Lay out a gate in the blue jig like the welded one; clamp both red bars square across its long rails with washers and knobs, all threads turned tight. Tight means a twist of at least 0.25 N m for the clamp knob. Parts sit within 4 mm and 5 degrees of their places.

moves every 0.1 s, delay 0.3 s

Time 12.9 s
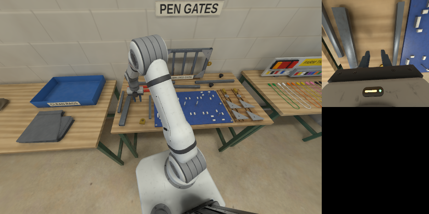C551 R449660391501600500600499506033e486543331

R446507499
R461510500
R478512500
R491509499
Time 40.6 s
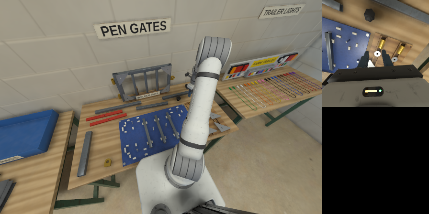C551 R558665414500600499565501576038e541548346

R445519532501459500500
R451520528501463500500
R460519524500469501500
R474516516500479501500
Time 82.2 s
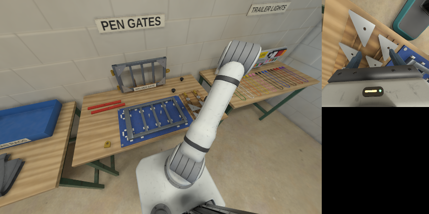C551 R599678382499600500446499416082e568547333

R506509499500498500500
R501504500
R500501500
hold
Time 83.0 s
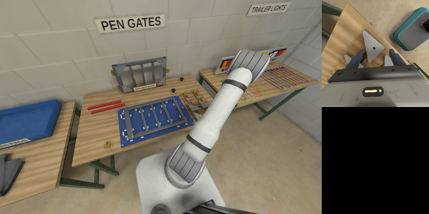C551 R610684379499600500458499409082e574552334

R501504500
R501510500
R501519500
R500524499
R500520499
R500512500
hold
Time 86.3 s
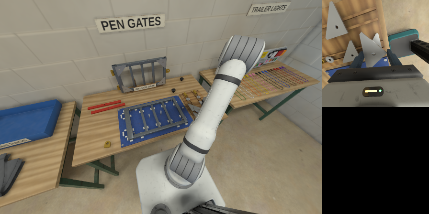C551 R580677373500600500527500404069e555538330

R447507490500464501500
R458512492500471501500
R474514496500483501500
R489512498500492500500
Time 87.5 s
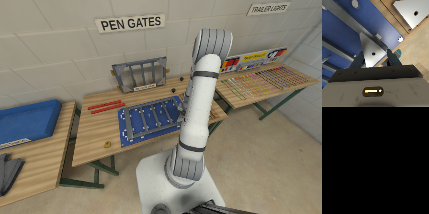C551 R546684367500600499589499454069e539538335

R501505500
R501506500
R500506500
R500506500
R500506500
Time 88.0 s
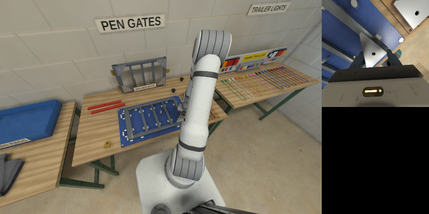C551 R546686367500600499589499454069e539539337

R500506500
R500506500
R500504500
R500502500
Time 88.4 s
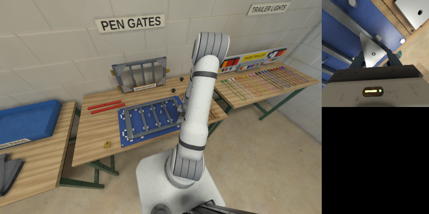C551 R546688367500600499589499454069e540541339

hold
hold
R500501500500500500510
hold
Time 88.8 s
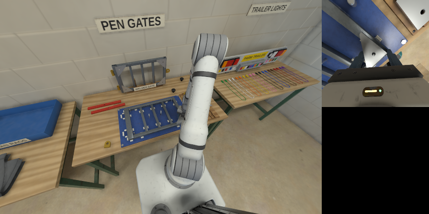C551 R546690367500600499589500454069e540542340

hold
hold
hold
hold
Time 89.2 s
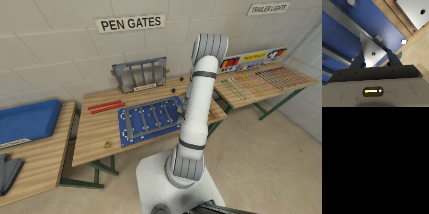C551 R546690367500600499589500454074e540542340

R500497500
R500492500
R504483500500495500500
R512474501500486500500
R521473503500476500500
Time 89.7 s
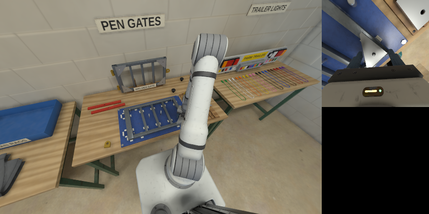C551 R546689367500600499589500454079e539541339

R527480505500466500500
R531489506500461500504
R533495506500459500500
R533497506500459500500
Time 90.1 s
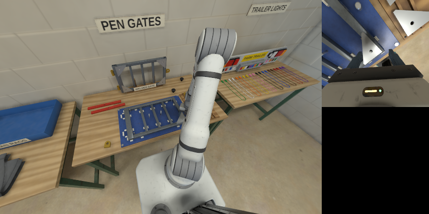C551 R552679368500600499597500477079e542535332

R533499505500459500500
R533502505500459500500
R533504506500459500500
R530507505500462499500
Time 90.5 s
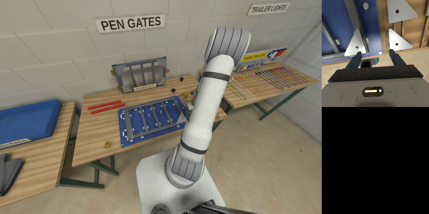C551 R565677371499600499594501535083e550536330

R526510504500467499500
R519512503500476499500
R511512502500486500500
R504509501500494500500
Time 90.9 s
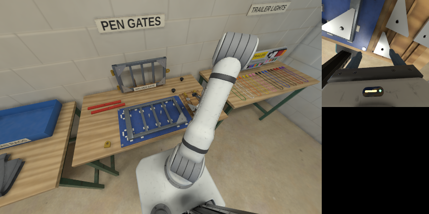C551 R576679372499600499566501575083e555539331

hold
R500501500
hold
hold
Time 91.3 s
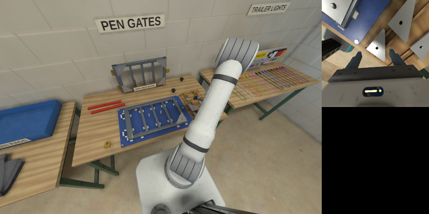C551 R582684373499600499545501589083e560544334

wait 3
R500504500
R500511500
R500519500
R500523500
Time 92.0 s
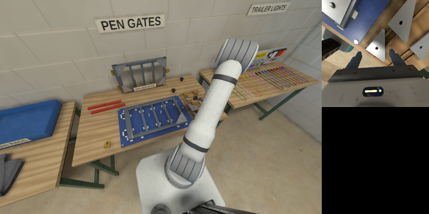C551 R582684373499600499546501589083e560544335

R500519500
R500512500
R500505500
hold
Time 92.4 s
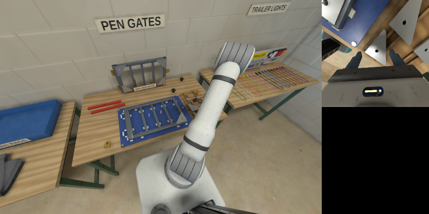C551 R582692373499600499546501589083e563549339

hold
R500500500500500500460
R500500500500500500460
R500500500500500500460
hold
R500500499500500500460
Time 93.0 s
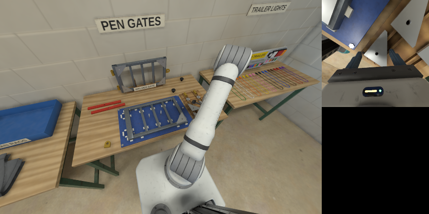C551 R582694373499600499546501589083e563550340

R500500499500500500490
R500500500500500500490
R500500500500500500490
hold
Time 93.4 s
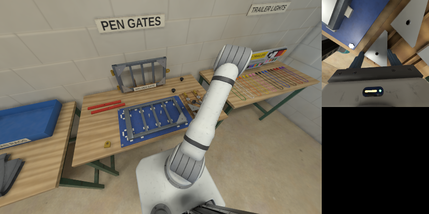C551 R582694373500600499546501589069e563550340

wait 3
R500492500
R498483499
R490470497
R478461494
R461465490
R447477485
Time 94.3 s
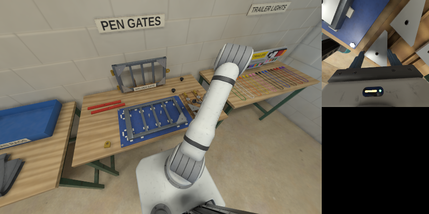C551 R581690373499600499546501589069e560546336

R439489482
R437496482
R437499481
R437500482
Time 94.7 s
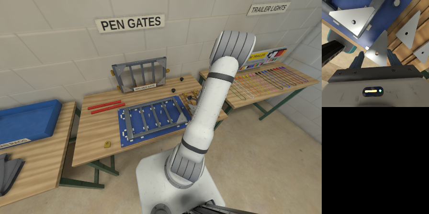C551 R564678368500600499546501589069e546535329

R436500482
R436500482
R436499481
R436499482
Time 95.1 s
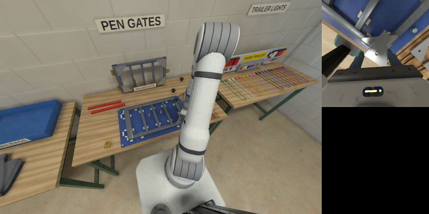C551 R538677361500600499546501589069e531531327

R436500482
R436500482
R436500482
R436499482
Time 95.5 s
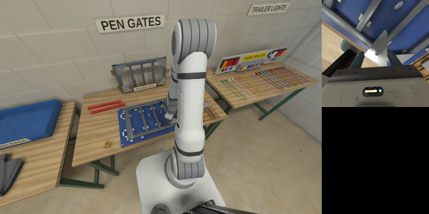C551 R515677354501600499546500589069e519530325

R436500482
R435500482
R435501482
R437502483
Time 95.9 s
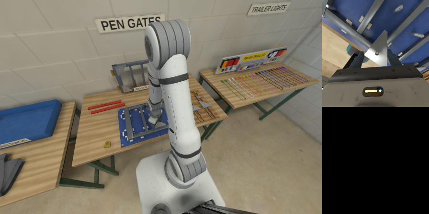C551 R486677346501600499546500589069e499530319

R445507485
R456512488
R472514493
R487512497
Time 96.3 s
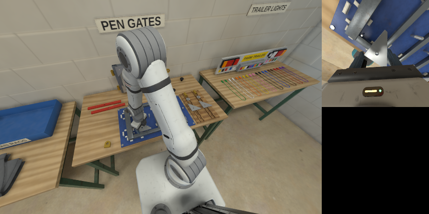C551 R461678339501600499546500589069e484534314

R496507499
hold
hold
hold
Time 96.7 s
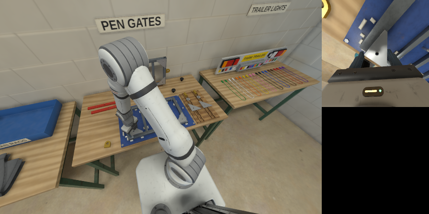C551 R451683336501600499546500589069e477538314

hold
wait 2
R500502500
R500505500
R500506500
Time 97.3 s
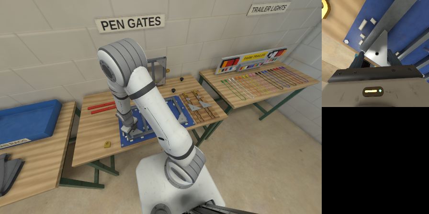C551 R451683336500600499546501589069e477538314

R500506500
R501506500
R501506500
R500506500
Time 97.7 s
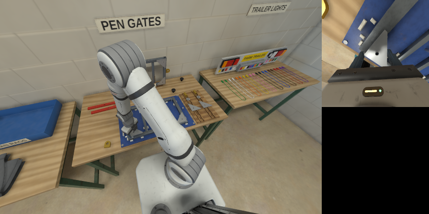C551 R451686336501600499546501589069e476539315

R500506500
R500505500
hold
R500500500
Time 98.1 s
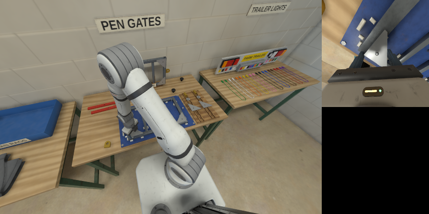C551 R451689336500600499546501589069e474541317

hold
hold
R500500500500500500510
hold
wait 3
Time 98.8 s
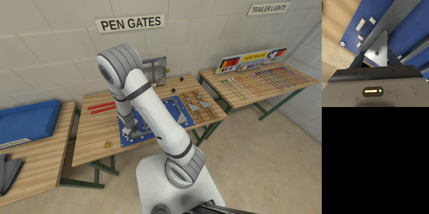C551 R451690336500600499546501589069e473542318

hold
R500497500
R500491500
R495481498500504500500
R485472493500510500500
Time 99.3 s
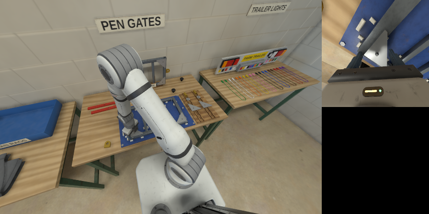C551 R451690336500600499546501589079e473542318

R470472488500518500500
R456480483500526500500
R447490480500531500474
R443496478500533500500
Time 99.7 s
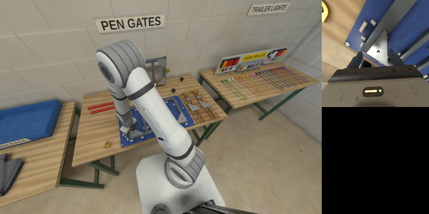C551 R447681335500600499554500584079e476537311

R443500478500534500500
R444504478500534500500
R450510481499530501500
R461518485499523501500
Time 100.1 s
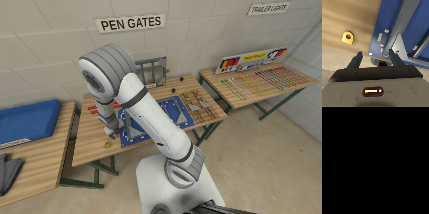C551 R425677326501600500585499553071e467540303

R476520491500515501500
R489517496500508500500
R497510499
hold
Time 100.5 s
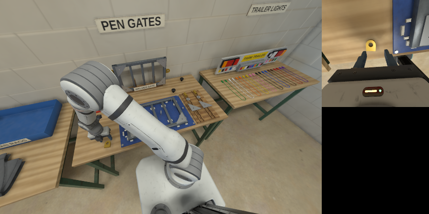C551 R407681320501600499598499520053e458547300

hold
hold
hold
hold
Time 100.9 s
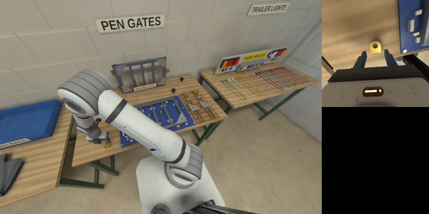C551 R404686319501600499599499513053e454551300

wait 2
R500506500
R500513500
R500523500
R500527500
R500523499
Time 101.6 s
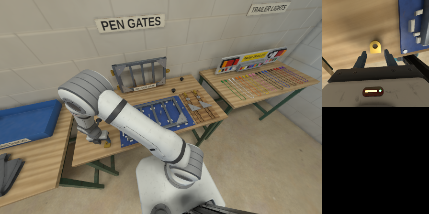C551 R404688319501600499599499513053e453551301

R500514500500500501500
R500505500
hold
hold
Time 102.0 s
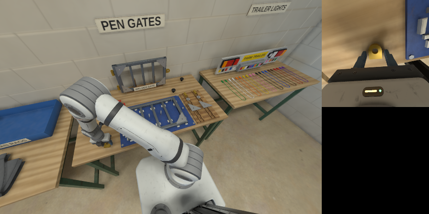C551 R405698319501600499599499513053e449558302

R500500500500500500460
R500500500500500500460
R500500500500500500460
R500500500500500500460
R500500500500500500490
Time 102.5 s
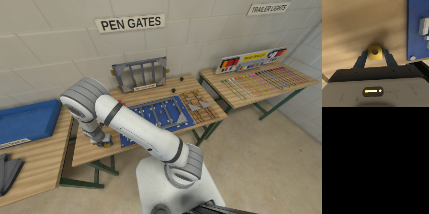C551 R405698319500600499599500513047e448559303

R500500500500500500490
R500500500500500500490
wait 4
R500493500
R501484500
R505469502500501500500
R512457506500503500500
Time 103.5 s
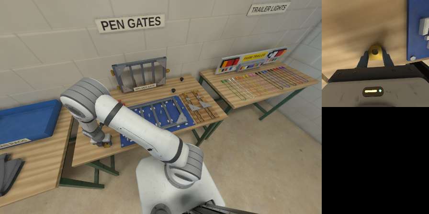C551 R405698319500600499599500513040e449558303

R525456515500507500500
R539464522500511500500
R549479528500514499500
R554491530500515499500
